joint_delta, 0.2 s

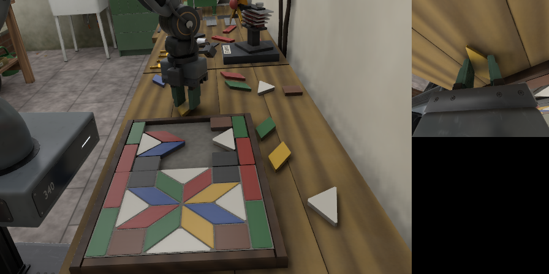R joints -37 28 113 0 39 148, 393 252 12, 0 0 -100, 93 -36 0, 30. Torso joints 329. Camera 541 -527 365, -12 86 -50, 99 10 -6

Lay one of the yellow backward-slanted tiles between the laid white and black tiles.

R500499500500502495493
